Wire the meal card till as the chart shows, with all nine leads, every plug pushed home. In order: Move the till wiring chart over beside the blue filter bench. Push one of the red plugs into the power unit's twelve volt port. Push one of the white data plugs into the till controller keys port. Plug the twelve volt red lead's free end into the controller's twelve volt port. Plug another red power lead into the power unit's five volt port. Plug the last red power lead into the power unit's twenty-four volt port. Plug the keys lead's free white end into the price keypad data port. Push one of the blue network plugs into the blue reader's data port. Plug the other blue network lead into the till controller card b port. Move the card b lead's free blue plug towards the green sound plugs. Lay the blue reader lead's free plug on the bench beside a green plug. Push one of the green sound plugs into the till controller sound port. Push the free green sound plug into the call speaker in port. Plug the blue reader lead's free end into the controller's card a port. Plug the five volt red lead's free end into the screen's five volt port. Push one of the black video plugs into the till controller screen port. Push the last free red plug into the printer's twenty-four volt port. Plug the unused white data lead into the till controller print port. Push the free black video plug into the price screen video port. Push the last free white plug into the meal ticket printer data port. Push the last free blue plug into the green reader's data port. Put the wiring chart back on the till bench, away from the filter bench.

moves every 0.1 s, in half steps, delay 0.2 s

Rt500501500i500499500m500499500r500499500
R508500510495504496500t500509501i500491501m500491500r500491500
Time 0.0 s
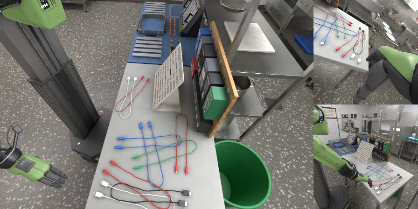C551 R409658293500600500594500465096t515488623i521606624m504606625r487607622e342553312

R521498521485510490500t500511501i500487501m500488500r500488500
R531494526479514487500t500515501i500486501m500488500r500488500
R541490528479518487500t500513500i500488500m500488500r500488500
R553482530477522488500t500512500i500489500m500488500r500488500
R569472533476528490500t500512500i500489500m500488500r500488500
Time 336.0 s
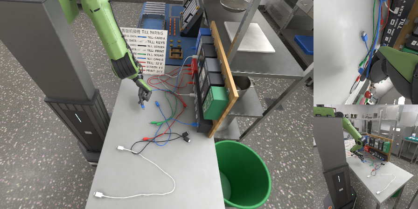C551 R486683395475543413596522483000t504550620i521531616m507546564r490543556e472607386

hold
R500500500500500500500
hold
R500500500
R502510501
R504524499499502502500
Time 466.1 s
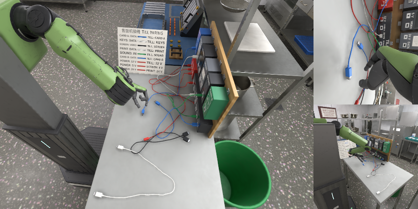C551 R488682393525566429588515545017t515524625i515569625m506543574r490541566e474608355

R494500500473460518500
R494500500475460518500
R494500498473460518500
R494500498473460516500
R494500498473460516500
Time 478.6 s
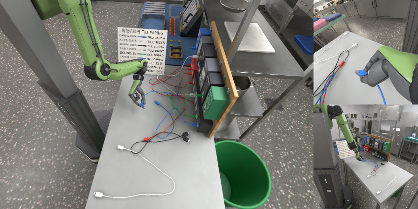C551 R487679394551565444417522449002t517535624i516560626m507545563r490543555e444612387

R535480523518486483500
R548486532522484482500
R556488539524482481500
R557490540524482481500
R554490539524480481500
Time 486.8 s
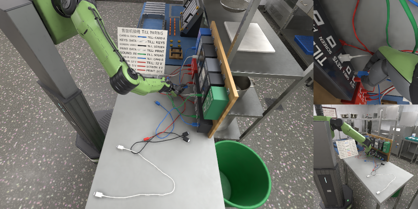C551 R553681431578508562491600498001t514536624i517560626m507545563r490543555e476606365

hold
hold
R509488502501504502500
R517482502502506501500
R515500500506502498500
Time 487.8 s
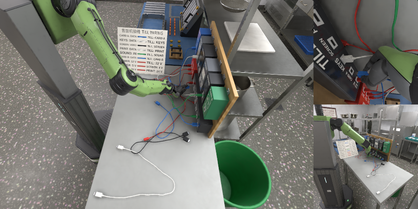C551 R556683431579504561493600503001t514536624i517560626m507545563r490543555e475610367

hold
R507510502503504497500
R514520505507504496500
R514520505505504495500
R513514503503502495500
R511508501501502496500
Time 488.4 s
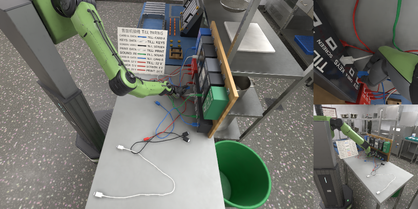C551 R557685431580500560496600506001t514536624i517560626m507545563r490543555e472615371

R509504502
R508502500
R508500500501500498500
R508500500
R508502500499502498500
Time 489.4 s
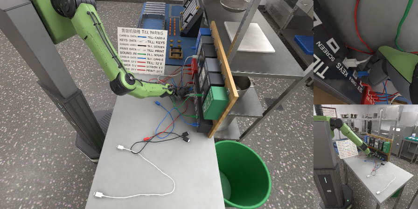C551 R561687431581497559500600506001t513536624i517559626m507545563r490543555e472619374

Rt505528487i499470484
Rt506529486i502468483
Rt506526488i504471486
Rt505519493i503479491m500501499
Rt505513496i502484494
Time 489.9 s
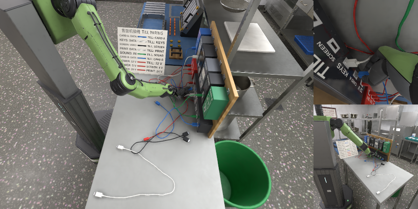C551 R561687431581497559499600506000t512537623i516559626m507545563r490543555e472618374

hold
Rt505516495i503482494
Rt505520493i504479492m500500501
Rt505523491i504476490
Rt506527489i504473487
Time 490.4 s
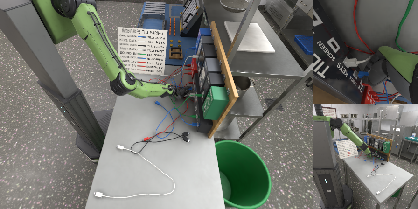C551 R561687431581497559500600506001t512536624i516559626m507546562r490543555e472618374

R504496501t506528488i503471486
R506494498i503470485
R506496500i504471486
hold
hold
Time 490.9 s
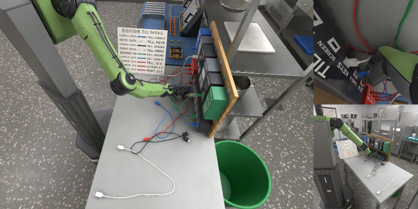C551 R561687431581497559500600506000t511537624i516559626m507546563r490543555e473618374

hold
hold
R504496501t506527489
R502496499
R504494499
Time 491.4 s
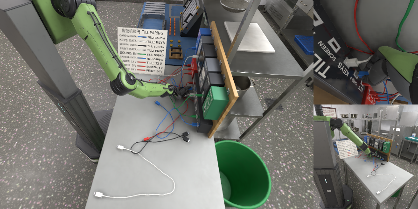C551 R562687431581497558500600506000t512537624i517559626m507546563r490543555e473618374

R504494499
R506496498
R508496500
R511498501501500498500
R511498501
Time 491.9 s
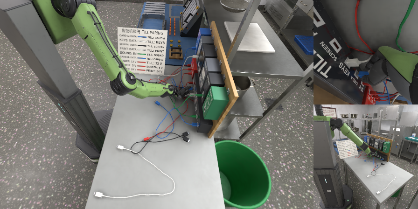C551 R562686431581497559499600506000t511537624i516559626m507546563r490543555e473618373

hold
hold
R508496500
R510494499
R512494499499500498500
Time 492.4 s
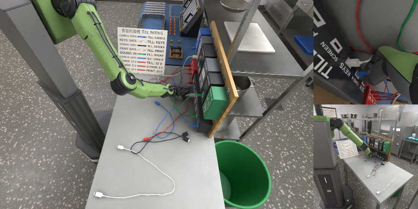C551 R562686431581496559500600507000t512537624i516559626m507546563r490543555e473618374

hold
hold
R511496501
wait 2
R513494503499502498500t507528487i505469485
R517492502
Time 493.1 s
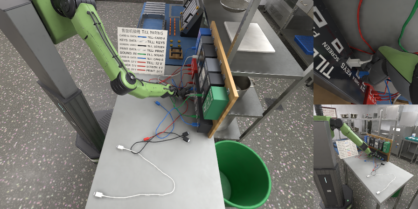C551 R563686430581496559500600507000t511538624i516560626m507546563r490543555e473618374

R519492501
R521492501501500496500
hold
hold
hold
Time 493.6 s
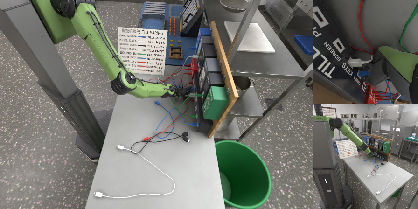C551 R563686430581495558501600508000t510539623i516561626m507546563r490543555e473618375

R519492503t509532483i507462480
R522490504499502496500t509534483i507461479
R524488506t510534482
R524488506
Ri508459478
hold
R518490505
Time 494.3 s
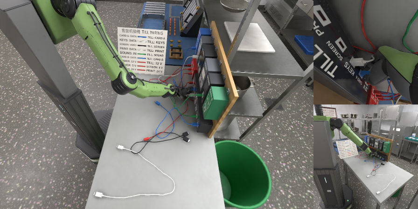C551 R565685430582495557501600507000t509541623i515563626m507546563r490543555e474618375

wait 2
R522492506501502496500
R525494508
R525494508500502494500
R527494509
hold
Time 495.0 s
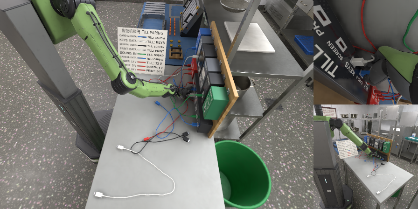C551 R565685430582494557502600508000t508542622i515563626m507546563r490543555e474619376

R522494506t511531484
R506500507500498500500t510521490i506468486m500500502r500499502
R491506505499496502500t508502499i502487496m500498507r500499505
R493506504t506488502i500502499m500499507r500498509
R495504504t505488501i499506499r500498508
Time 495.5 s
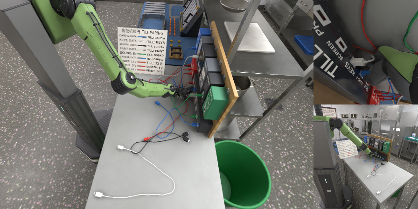C551 R565685430582494557502600508000t509540623i516562626m507546563r490543556e474619376

Rt504490501i499509500r500499505
Rt501495500i499507500m499500503r500500502
R502502499t499499500i499505500r500500501
Rt499501500
Rm500500502
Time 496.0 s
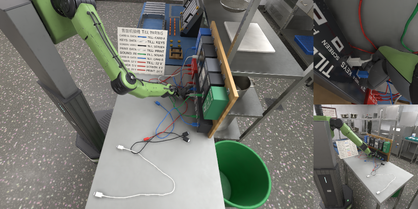C551 R564686431581495558501600507015t516526625i515567625m507544571r490540565e473619375

hold
Ri499501500m500499501
R501502498
R495502491501500502500i499500501
R489502484499498504500
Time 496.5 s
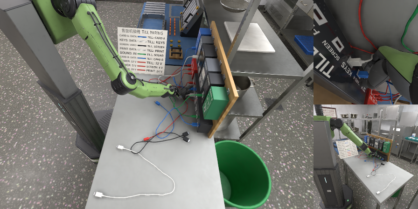C551 R564686431581495558501600507014t515527625i515568625m506543574r490540566e473619375

R481500476498496507500
R474496472496494509500i500499500
R466484476494494514500i500498499
R461474486493496519500t500505500i501492500
R462474496498504523500i501493500
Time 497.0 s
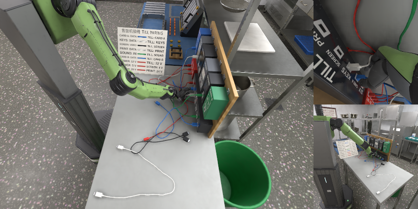C551 R558685425579503561493600504014t515527625i514568626m506543574r490540566e474610367

R466482503505512526500t500505500i501493500
R477488506511522526500t500505500i501492500
R491490505517530524500t500505500i501493500
R499492504521532523500t500505500i501493500
R501494504522532521500t500505500i501494499
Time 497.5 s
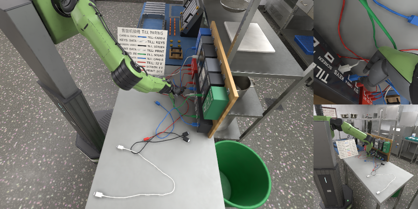C551 R551681425585518550472595513001t515534625i516557626m506543574r490540566e481596363

R501494504523530523500t500505500i501493499
R501492502523526523500t500505500i501494498
R499492502521524523500t499506500
R499494502519522526500t499508499i500497499
R499494502519520524500t500509499
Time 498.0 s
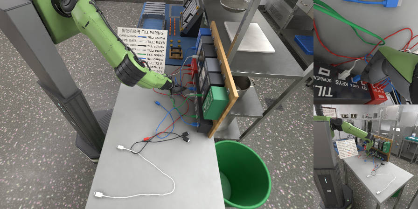C551 R551680425591528532461583539000t515538626i517549625m506543574r490540566e484593364

R500496500519518524500t501510497i501493498
R501496498517516524500t502521492i503481492m500500498r500500498
R501496498515516523500t504534484i506469483m500500497r500500497
R503498495515516523500t506541478i508462475m500500497r500500497
R504500491515516523500m500500497r500500497
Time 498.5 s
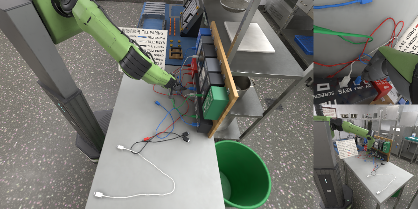C551 R551679424587545521452563561000t513541625i518549625m506543572r490540564e490585366

R503500487513516523500m500500497r500500497
R498504486512516522500t511530483i505477483m500500497r500500497
R493510489511520518500t511527484m500500497r500500497
R488514493512524515500i505480485r500501497
R484518496516526512500i505479484m500500497r500501497
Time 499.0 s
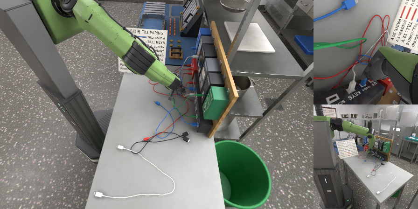C551 R551681421579560514452544576000t508554620i520535619m506546569r490540560e491583367

R484520496518524512500t511525485m500500497
R489518497523520515500t511525486r500501498
R494514493526516518500m501500497
R501506487529510521500r499502499
R502500479531504523500
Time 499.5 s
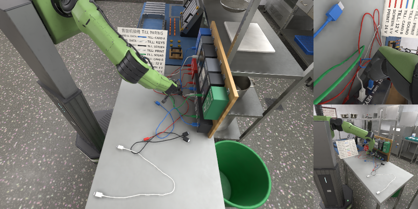C551 R547686419572569511465522591000t508555619i520535619m506547567r490542556e485591364

R499508475527508515500m500499498
R498518478519512507500
R497514488509508502500
hold
hold
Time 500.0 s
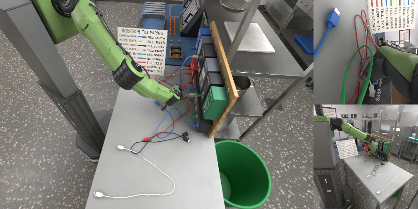C551 R547689414565573521471499596000t508555619i520535619m506548567r489544555e480598364

hold
hold
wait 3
R500500500
hold
hold
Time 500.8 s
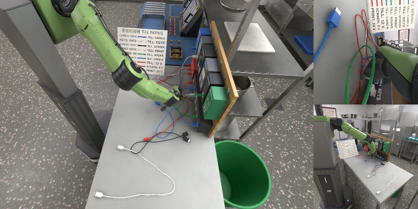C551 R547689414565573521471499596000t508555619i520534618m506548567r489544555e480598364

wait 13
Ri504481485
hold
hold
hold
R521508502502510493500i504482486m500499499
R541518507504520484500t511519490i503487491m500498500r500499501
R545520519503520482500t509502499i500504501m500497502r501498505
R538518531503518482500t508487504i497518507m500497506r500499507
R530514542504514484500t507483505i498521507m500498504r500498509
R523512548505512486500t507481505
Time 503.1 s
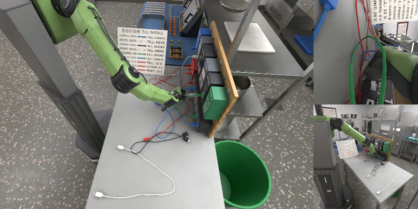C551 R554691416573567515481499598000t508554620i519536619m506547568r490542557e477606367

R517510541504510491500t508483505m500499504
R513508532502506493500t510483505i498515505m500499505
R507504519t511486504i497514504m500499505
R502500508500502500500t502499500i497507501
Rt498505499i497505501
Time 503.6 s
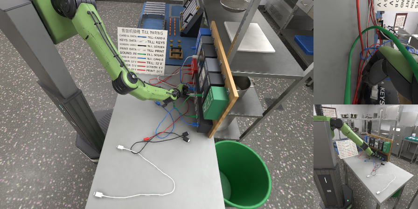C551 R560694426581557509491497600001t517533625i517555626m506543575r490540566e474619376

R498500501500500500500i498503500r501500500
Rt498504499
R501500502i499500500
Ri499500500
R501502504i499499500m500500499
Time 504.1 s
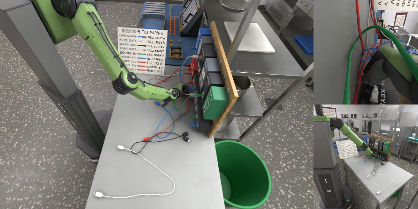C551 R560695427581558509492497600000t516537624i516559626m506543577r490540566e474619376

R502504506499500498500
R501506504i499499500
R500506500m500501499r499500500
R491504490499498502500
R481502476498494507500i499500499m500501499
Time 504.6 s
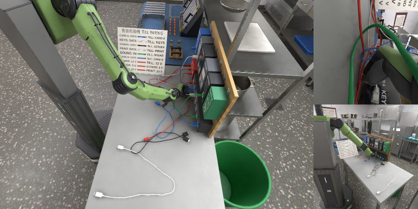C551 R560695427582556509492497600000t515537624i516557626m506543575r490540566e474620377

R472500466496492509500i499499499
R467498461494490510500
R466498460495490512500i500499500
R466498458495488512500
R464498458497488511500
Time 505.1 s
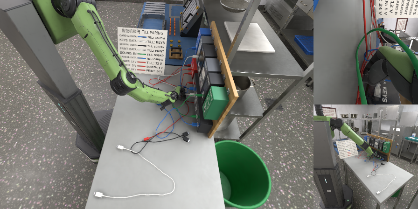C551 R554696420577562512485499599000t515538624i516556625m506544574r490540566e474615371

R464498458497488513500
R464498458499488511500
R466500458499488511500t500498501
R476500471500492506500i500499500
R490500486
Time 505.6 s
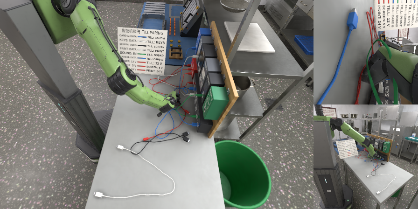C551 R543696408567571519473499596000t515538624i516557626m506544574r490540566e474604363

hold
hold
R507494502500500500500t500497500
R514486506t500493500i500501499
R523472508503496503500t501493500i500503499
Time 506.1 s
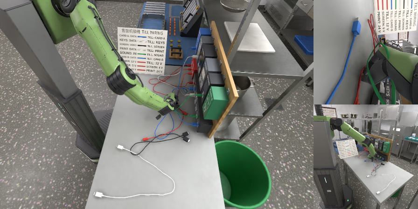C551 R542695406566572521472499596000t515538624i516558626m506544574r490540566e474604363

R525460510504492505500t501496500
R524450510504488507500t501500500
R513446511507482509500t500497500i499506501
R493458512506476507500t500494500i499508501
R471474516502472501500i499507500
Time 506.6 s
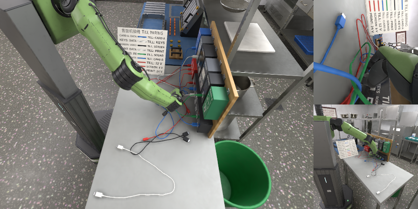C551 R547686409561574527465494594005t515532624i516560625m506544574r490540566e480597364

R451490520498468499500
R441500520493470498500
R454496521489480507500
R475486521484490517500
R485484523484496523500
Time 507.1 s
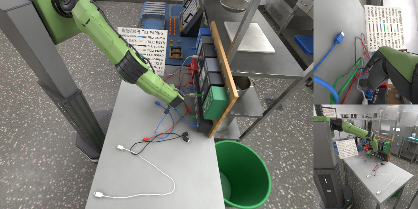C551 R536681414549577540441495581015t515526624i515568625m506544574r490540566e487587364

R490486524484502525500
R487488527488506524500
R483490528493506521500
R488494518497504513500
hold
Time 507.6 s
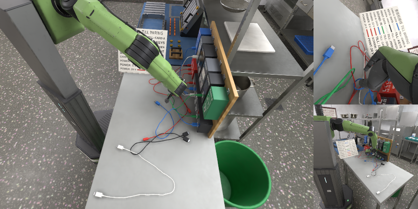C551 R531678421532590529444493582015t515526624i515568625m506544574r490540566e495577370

hold
hold
B498500503
B492500511
B483500523
R496498499 B473499535
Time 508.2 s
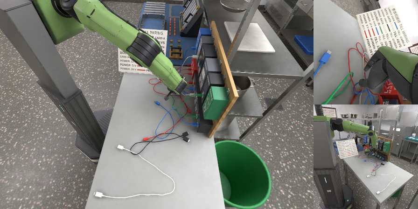C551 R530678422530591529444492582015t515526624i515568625m506544574r490540566e496576371

R496498499 B465499546
B458498555
R498498500 B453497563
B448497569
B445496572
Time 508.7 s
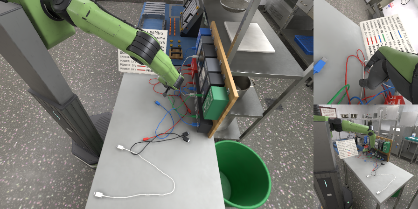C551 R521678431525591533431492572015t515526624i515568625m506544574r490540566e495576375

B442496575
B442496575
R500500500 B443496574
B445496572
B449496566
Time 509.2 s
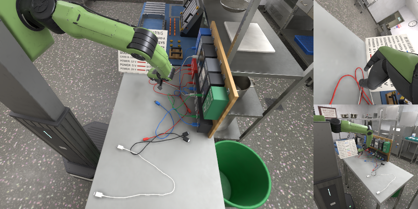C551 R502678441514591539414492550015t515526624i515568625m506544574r490540566e493576381

B455497558
B461498550
R502500501 B469498540
B477499531
B486499518
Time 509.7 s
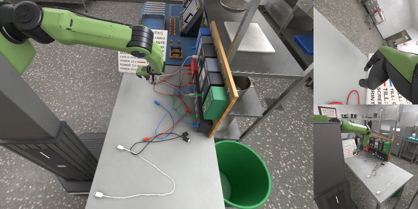C551 R486678446506591541405492530015t515526624i515568625m506544574r490540566e491576384

R502502501 B494499507
hold
hold
hold
hold
